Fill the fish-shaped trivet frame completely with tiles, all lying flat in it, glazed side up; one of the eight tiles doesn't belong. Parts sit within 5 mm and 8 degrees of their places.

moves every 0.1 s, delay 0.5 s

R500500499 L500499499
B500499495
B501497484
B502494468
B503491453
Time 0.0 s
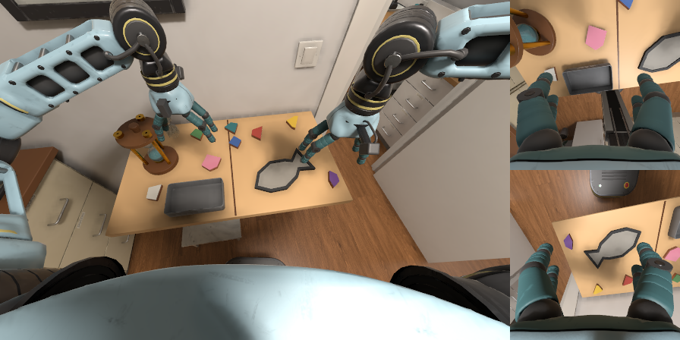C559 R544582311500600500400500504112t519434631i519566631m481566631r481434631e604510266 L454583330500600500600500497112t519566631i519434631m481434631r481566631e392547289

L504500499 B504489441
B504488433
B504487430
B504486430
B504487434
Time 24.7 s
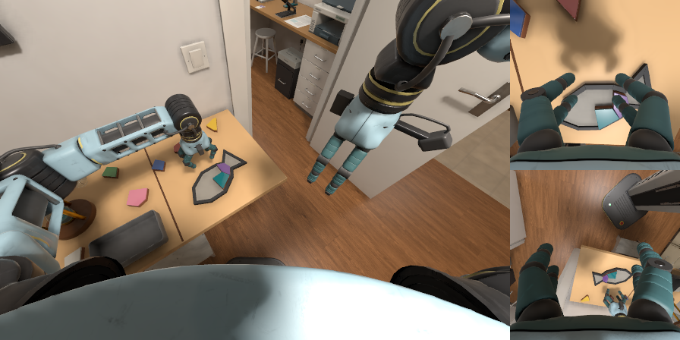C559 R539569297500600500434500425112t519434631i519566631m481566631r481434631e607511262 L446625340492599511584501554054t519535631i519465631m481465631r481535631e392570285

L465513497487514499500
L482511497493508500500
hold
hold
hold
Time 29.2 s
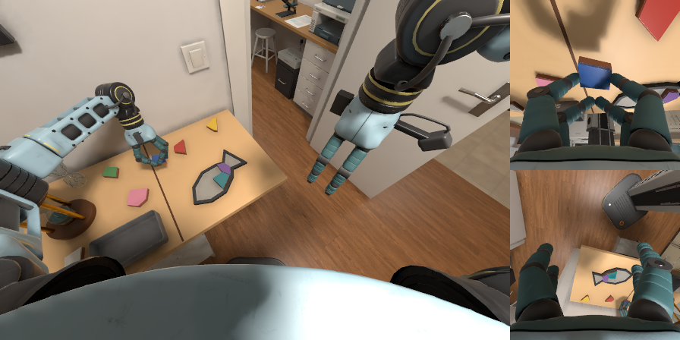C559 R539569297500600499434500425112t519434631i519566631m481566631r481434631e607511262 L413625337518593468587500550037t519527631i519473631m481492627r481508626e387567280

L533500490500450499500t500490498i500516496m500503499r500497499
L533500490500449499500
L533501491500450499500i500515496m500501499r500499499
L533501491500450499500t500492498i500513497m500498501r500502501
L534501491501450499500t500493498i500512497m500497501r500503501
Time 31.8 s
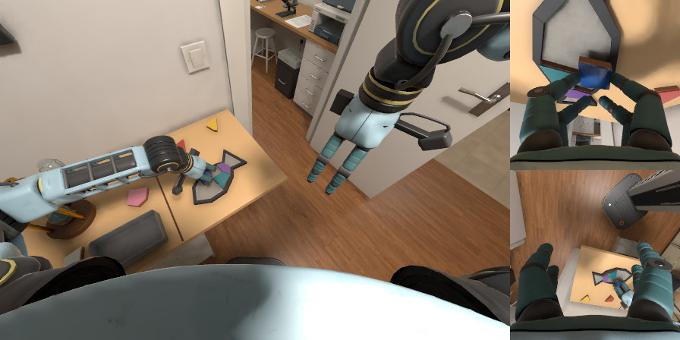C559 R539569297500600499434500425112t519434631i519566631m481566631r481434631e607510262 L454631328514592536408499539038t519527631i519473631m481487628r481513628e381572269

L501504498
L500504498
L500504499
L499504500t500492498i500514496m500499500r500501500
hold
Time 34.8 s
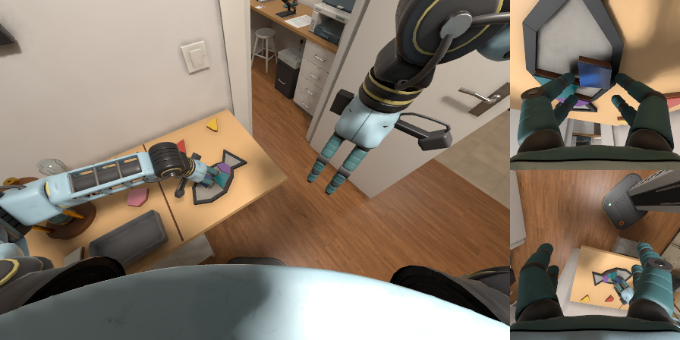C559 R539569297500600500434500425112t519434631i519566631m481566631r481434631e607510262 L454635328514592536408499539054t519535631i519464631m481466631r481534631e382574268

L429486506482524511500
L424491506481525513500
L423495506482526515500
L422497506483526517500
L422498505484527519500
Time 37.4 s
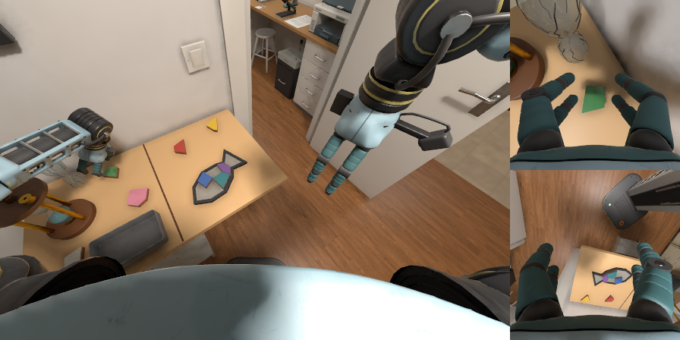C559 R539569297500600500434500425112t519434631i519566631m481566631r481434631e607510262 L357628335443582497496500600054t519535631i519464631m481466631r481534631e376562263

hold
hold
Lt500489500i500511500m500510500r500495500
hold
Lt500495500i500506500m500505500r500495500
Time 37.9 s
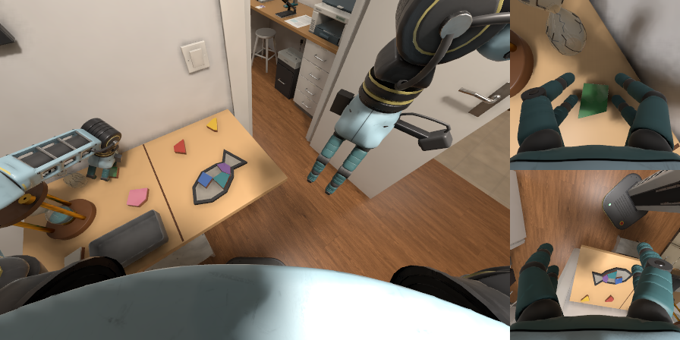C559 R539569297500600500434500425112t519434631i519566631m481566631r481434631e607510262 L358637335443582497496500600054t519535631i519464631m481466631r481534631e378564265

Lt500497500i500505500r500494500
Lm500498500r500494500
Lt500497499i500504499m500504499r500496499
Lt500494498i500510497m500512497r500491497
Lt500490497i500516495m500519495r500485495
L501494499t500492498i500513496m500517496
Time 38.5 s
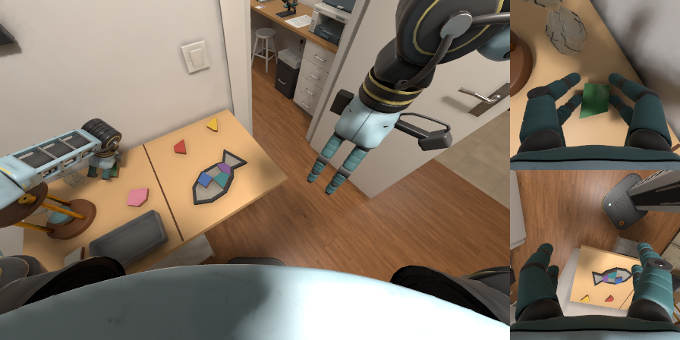C559 R539569297500600500434500425112t519434631i519566631m481566631r481434631e607510262 L358637335443582497496500600038t519526631i519472632m481472631r481531631e378564265

L501485499t500504501i500494501m500503500r500497500
L506474499501504500500t500507502i500489503
L516465499501510500500t500507502m500503500r500496500
L532464498502521500500m500505500r500494500
L550469498502533500500
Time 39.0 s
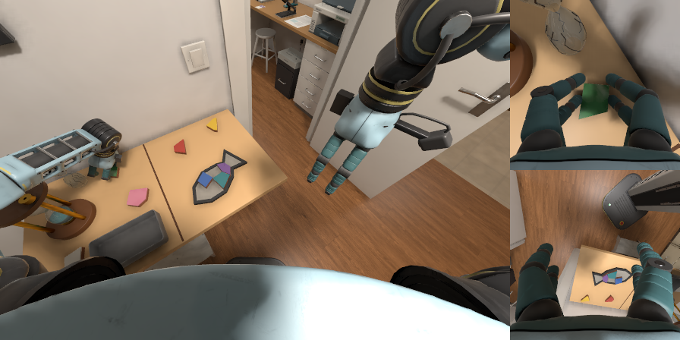C559 R539569297500600500434500425112t519434631i519566631m481566631r481434631e607510262 L358637335443582497496500600022t519520630i519482629m481473631r481527631e378564265

L563479497503542499500m500506499r500493499
L571488497503548499500m500507499r500493499
L574495497503550498500r500492498
L575498498502551497500m500508499
L575500498502551497500m500509499r500491498
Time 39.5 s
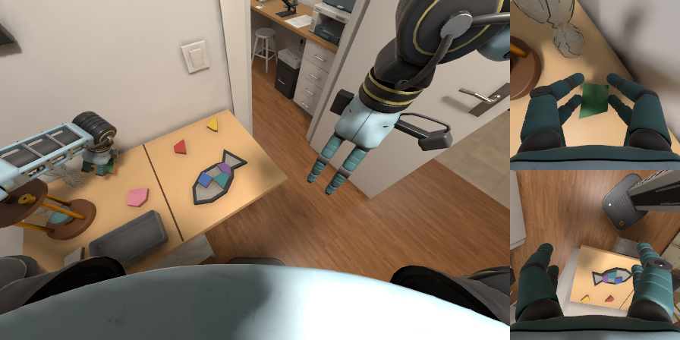C559 R539569297500600499434500425112t519434631i519566631m481566631r481434631e607510262 L362628335443582504506499600030t519524631i519477631m481473631r481528632e376561261

L575500499502551496500m500509498
L575500499502551496500m500510498r500491498
L575500499501552496500r500490497
L575500499501552496500m500511497
L575500500501552495500r500489497
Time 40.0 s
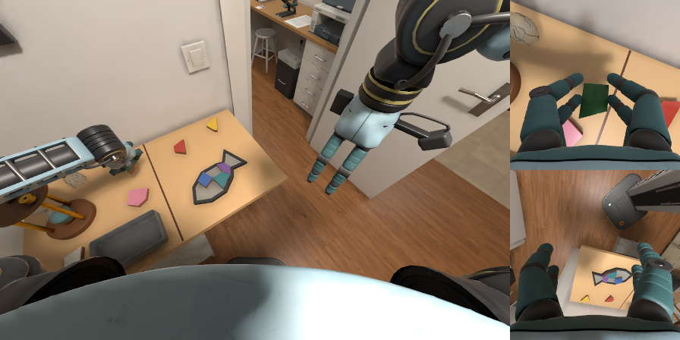C559 R539569297500600499434500425112t519434631i519566631m481566631r481434631e607511262 L389622335459582540564495577031t519524631i519476631m481473632r481527632e372555252

L574500501500552495500m500512496
L574501502500552495500r500488497
L572503502500550495500m500513496e511518534
L568506502499547495500m500513497r500487497e515518540
L557509502499539496500
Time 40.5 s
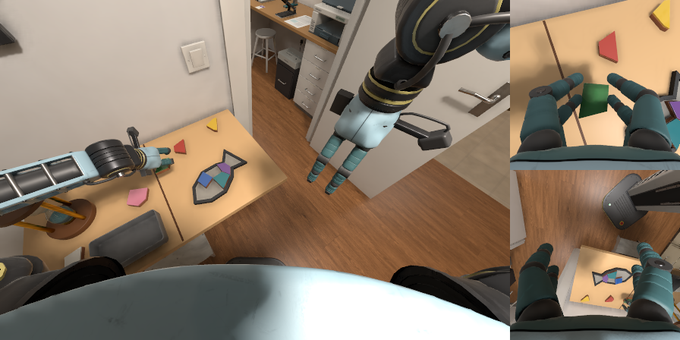C559 R539569298500600499434500425112t519434631i519566631m481566631r481434631e607510262 L420623336499582557598491516031t519524631i519476631m481473632r481527631e372555250

L542513501499529497500m500514497r500486497
L526513500500517498500
L513508499m500515496
Lr500485496
L502500498500501500500m500516496
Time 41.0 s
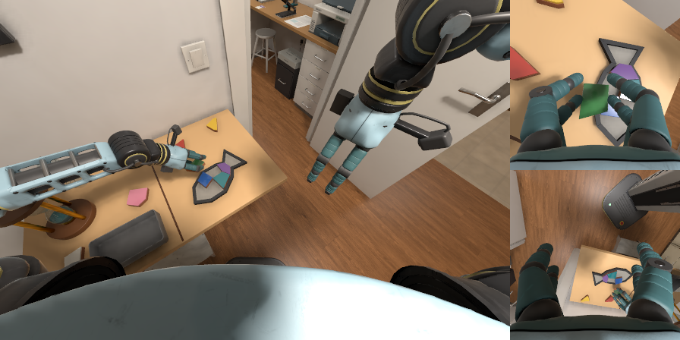C559 R539569297500600500434500425112t519434631i519566631m481566631r481434631e607510262 L450624336540581542584485449031t519524631i519476631m481473631r481527631e375561260

Lr500484496
hold
L500500499500501500500m500517496r500483495
L501501499501504500500
L501503499501507500500r500482495
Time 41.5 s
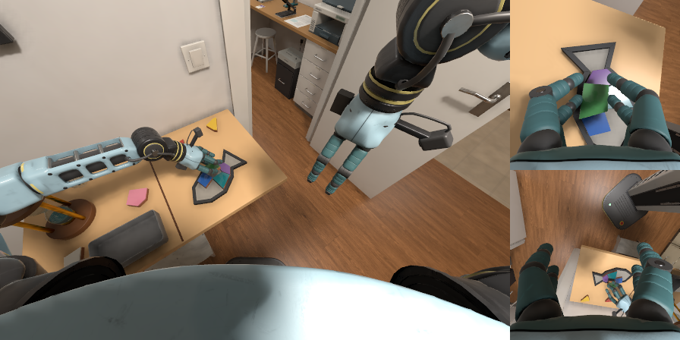C559 R539569297500600500434500425112t519434631i519566631m481566631r481434631e607510262 L461628336551581529568482429031t519524631i519476631m481474631r481527632e379565268

L500504499m500518495
L499505500500502500500
L499506500500498500500m500519495r500481495
L499506499500497500500r500481494
L500506498500497500500m500519494r500480494
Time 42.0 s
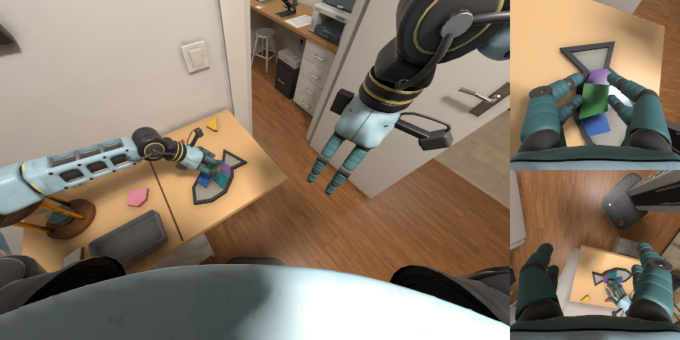C559 R539569297500600499434500425112t519434631i519566631m481566631r481434631e607510262 L461628336552581528567482428031t519524631i519476631m481474631r481527632e379565269

L501505498m500520494
L501505498
L501504499r500479494
L501503499r500479493
Lm500521493r500478493
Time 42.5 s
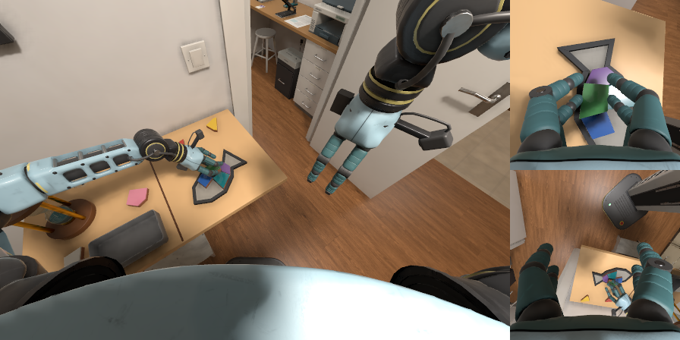C559 R539569297500600500434500425112t519434631i519566631m481566631r481434631e607510262 L461631336553580527564483426031t519524631i519476631m481474632r481527632e380566269

hold
Lm500522493r500478493
Lr500477493
hold
Lt500512500i500488500m500511495r500489495
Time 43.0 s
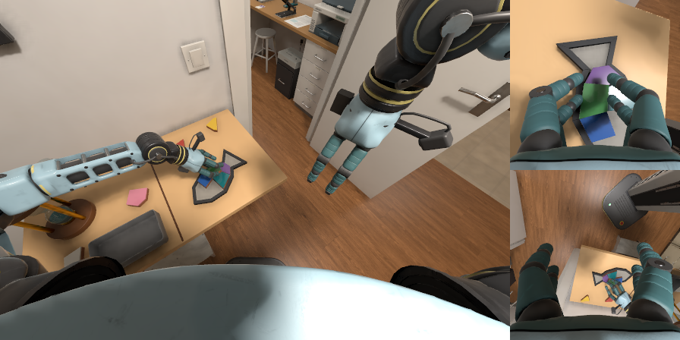C559 R539569297500600500434500425112t519434631i519566631m481566631r481434631e607510262 L461633336552580528566483427031t519524631i519476631m481474632r481526632e380567269

Lm500509496r500490496
Lm500507496r500492496
Lm500506497r500494497
Lm500505498r500495498
Lm500503499r500497499
Lm500502499r500498499
Lm500501500r500501500
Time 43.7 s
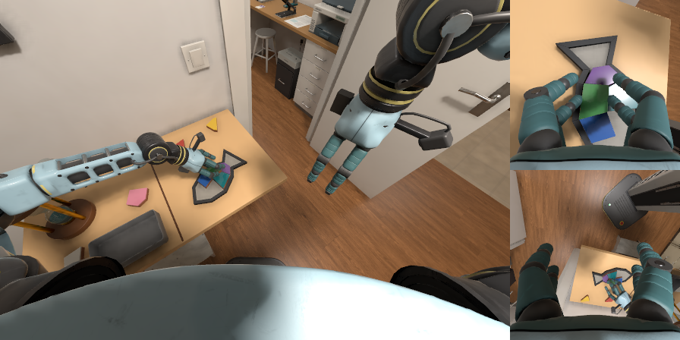C559 R539569297500600500434500425112t519434631i519566631m481566631r481434631e607510262 L461633336552580528566483427050t519534631i519468631m481473630r481527630e380567269

Lm500499500r500502500
Lm500498501r500503501
Lm500497501r500504501
Lm500494501r500506501
Lm500494501
Lr500504501
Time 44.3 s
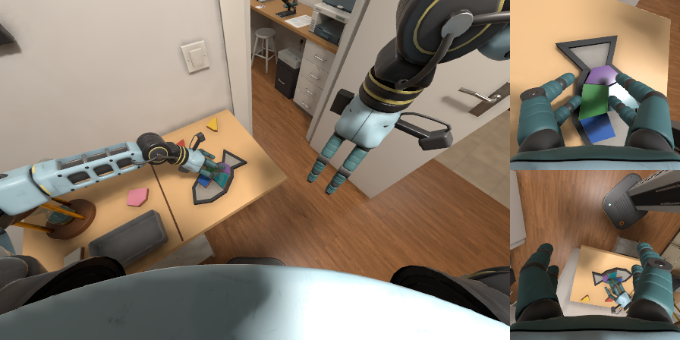C559 R539569297500600500434500425112t519434631i519566631m481566631r481434631e607510262 L461633336552580528566483427055t519536631i519465631m481472629r481528629e380567269

hold
hold
L500492499
L498485500500499500500
L491479506500493502500
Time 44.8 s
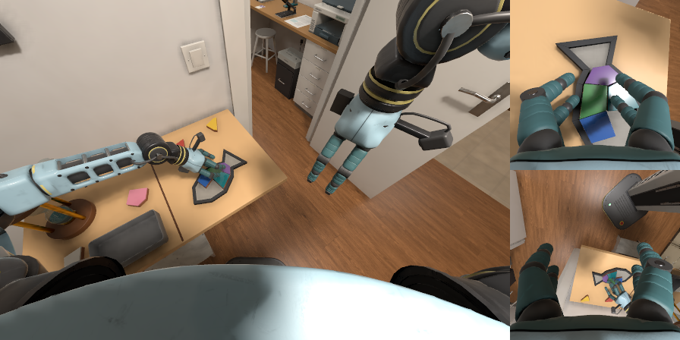C559 R539569297500600500434500425112t519434631i519566631m481566631r481434631e607510262 L461633336552580528566483427055t519536631i519465631m481468630r481532630e380567269

L481478513500485504500
L467481523498474507500
L456486532497465508500
L448490539496459509500
L445495542495457510500
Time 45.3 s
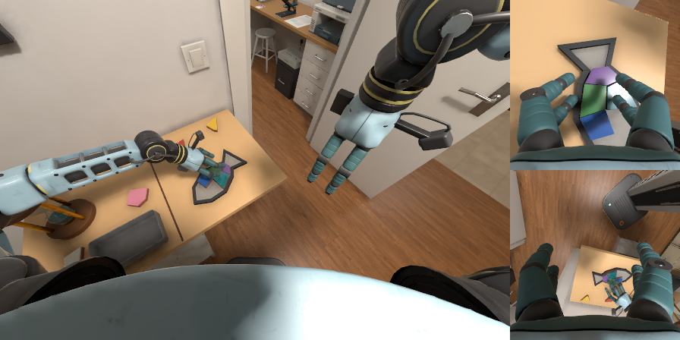C559 R539569297500600499434500425112t519434631i519566631m481566631r481434631e607510262 L461631336552581528566483427055t519536631i519465631m481465631r481536631e380566269

L443498543494456510500
L444500542493455509500
L447503539492458508500
L454505535493463506500
L465509526494472505500
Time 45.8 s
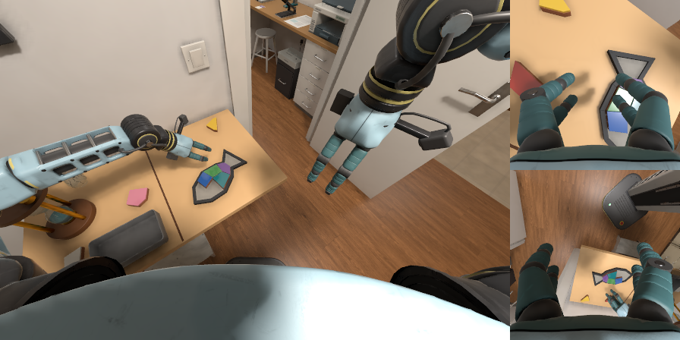C559 R539569297500600500434500425112t519434631i519566631m481566631r481434631e607510262 L447625346533585540588487455055t519536631i519465631m481465631r481536631e379563268

L477511517497481503500
L488508508498489502500e509501511
L495505503
hold
hold
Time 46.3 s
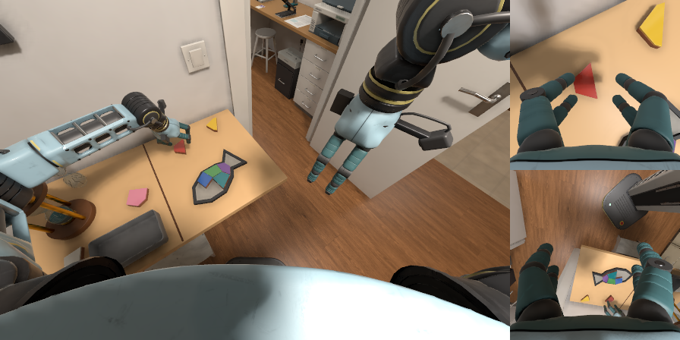C559 R539569297500600500434500425112t519434631i519566631m481566631r481434631e607510262 L423626365496592539598497517055t519536631i519465631m481465631r481536631e384565277

hold
L501508499
L501517499
L500524498
L500525498
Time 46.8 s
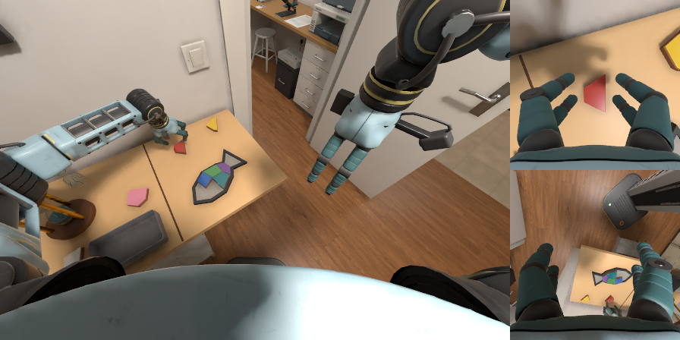C559 R539569297500600500434500425112t519434631i519566631m481566631r481434631e607510262 L418629368489593535595500530055t519536631i519465631m481465631r481536631e388566282

L500518499
hold
hold
hold
hold
Lt500494500i500506500m500506500r500494500
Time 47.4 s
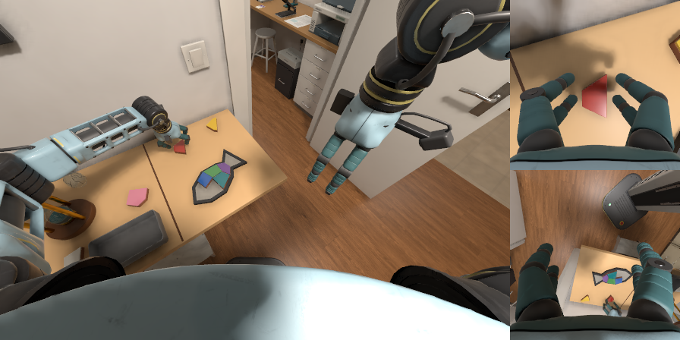C559 R539569297500600500434500425112t519434631i519566631m481566631r481434631e607510262 L418635368489593535595500530055t519536631i519465631m481465631r481536631e389568282

Lt500497500i500504500m500505500r500495500
Lt500488498i500518497m500518497r500481496
Lt500495500i500505500m500505500r500495500
Lt500496500i500504500m500499500r500496500
Lt500498500i500504500m500507499r500493499
Lt500488497i500519494m500522493r500478493
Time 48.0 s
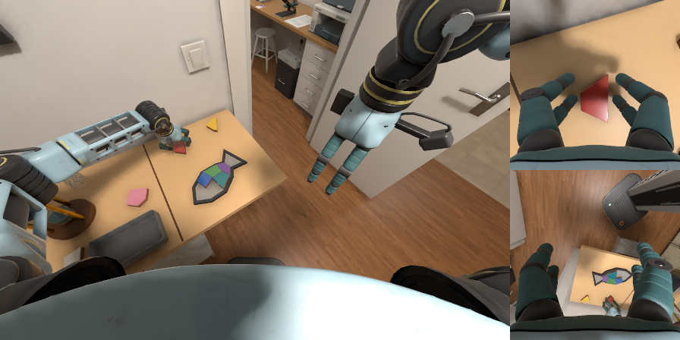C559 R539569297500600500434500425112t519434631i519566631m481566631r481434631e607510262 L418638368489593535595500530054t519535631i519465631m481465631r481535631e390569282

Lt500480493i500530487m500535486r500467486
Lt500485495i500523490m500531488r500470488
Lt500508504i500486505m500503501r500499501
L500497498t500514506r500498501
L500491498m500504501
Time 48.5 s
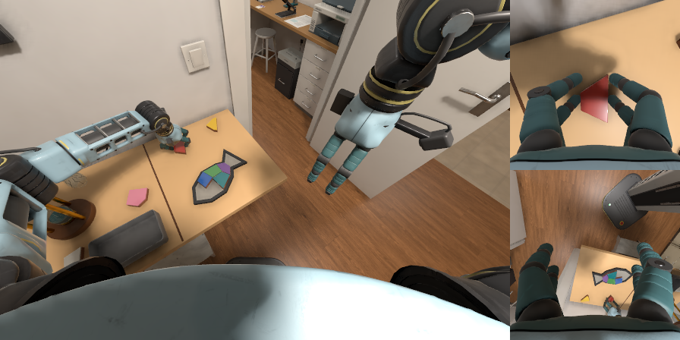C559 R539569297500600500434500425112t519434631i519566631m481566631r481434631e607510262 L418638368489593535595500530035t519527630i519475630m481471631r481528631e390569282

L502483498t500505501m500505500
L510473496500497501500m500506499r500495499
L521467492500493502500m500506499r500494499
L539469487499486504500m500507499
L556476481498481505500m500507498r500493498
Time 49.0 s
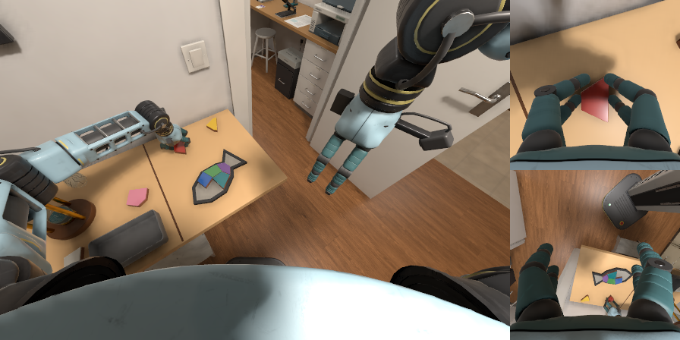C559 R539569297500600500434500425112t519434631i519566631m481566631r481434631e607510262 L418637368489593535595500530018t519520630i519486628m481472631r481528632e390569282

L569484478497477506500r500492498
L575491475496474506500m500508498
L577497474496473506500r500491498
L577500474496473506500m500509498
L572504475496475505500r500490498
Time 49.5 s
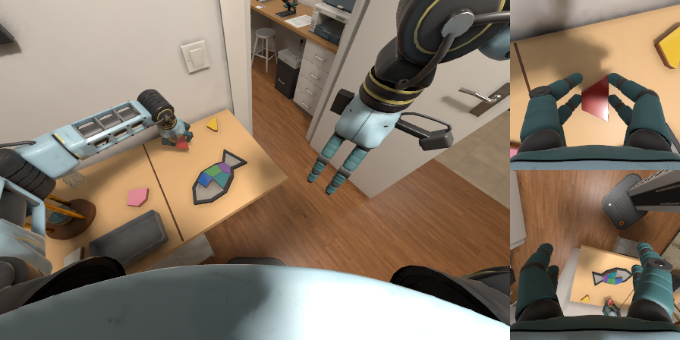C559 R539569297500600500434500425112t519434631i519566631m481566631r481434631e607510262 L426627365483593534592502539033t519525631i519476631m481472632r481528632e390566284

L565507477496478504500m500510498
L549510482496484503500m500510497r500490497
L532512488498489501500m500511497r500489497
L516509493
Lm500511497r500488497
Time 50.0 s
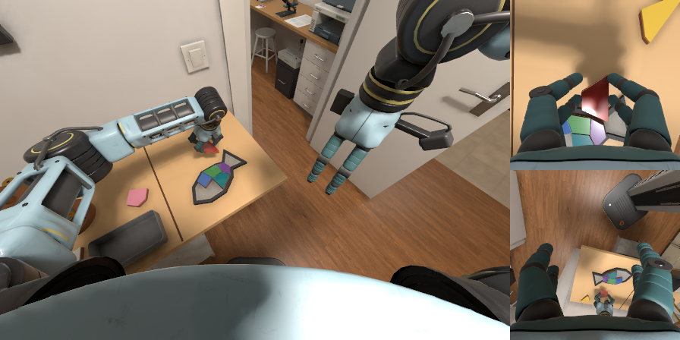C559 R539569297500600499434500425112t519434631i519566631m481566631r481434631e606510261 L455625355466592520572512569033t519525631i519475631m481472632r481528632e409570297

Lm500512497
L500500499500500500500r500487497
hold
Lm500513497r500486496
hold
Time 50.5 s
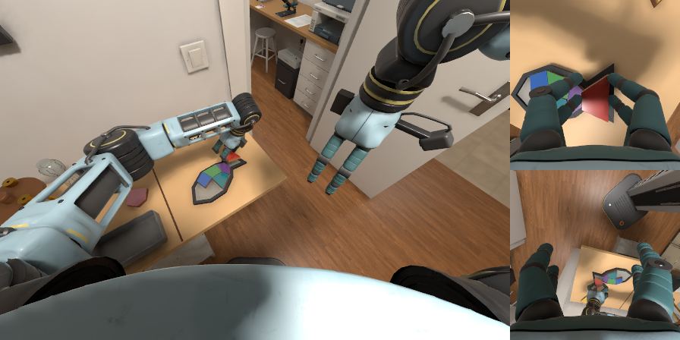C559 R539569297500600500434500425112t519434631i519566631m481566631r481434631e606510261 L471629349460591509557517581033t519525631i519475631m481473631r481528631e428573302

Lm500514497r500485496
L498500498
L498502498500499499500m500515496r500485496
L498504498500498498500r500484496
L499505498
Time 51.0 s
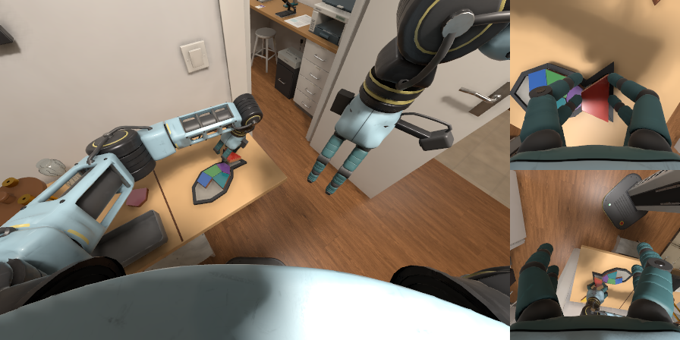C559 R539569297500600500434500425112t519434631i519566631m481566631r481434631e606510261 L472629349460591509556517581033t519525631i519475631m481473631r481528631e430574302

L499505499m500516496
L499505499r500483496
L500505500m500517496
L500506499
L500505499m500518495r500482495
